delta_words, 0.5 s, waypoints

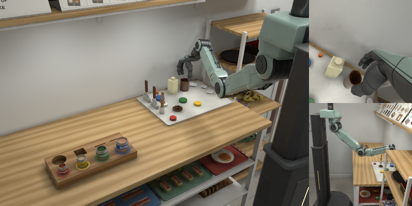R 202 822 1736, -1 100 1, -46 -1 89, 73, tips 20 10 149, 31 102 150, 9 102 150, -13 48 79. Base. Camera 928, 1 51 86, 100 -2 0

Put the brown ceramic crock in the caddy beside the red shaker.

R right 2 down 21 near 1 tipaway 0 open 1i500500500m500499500r500500499 B500500500
